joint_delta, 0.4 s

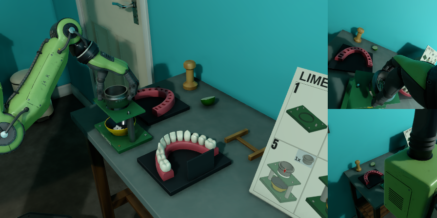R joints -4 21 139 -102 35, 397 -260 132, 0 -1 -100, 88 -47 0, 68, tips 14 -4 125, 21 78 125, 4 80 125, -13 77 122. Torso joints 759. Base. Camera 24 -1061 589, 47 72 -51, 81 -58 -7

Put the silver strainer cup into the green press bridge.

R491498492519484485t499517502i499492499m500493499r501497499
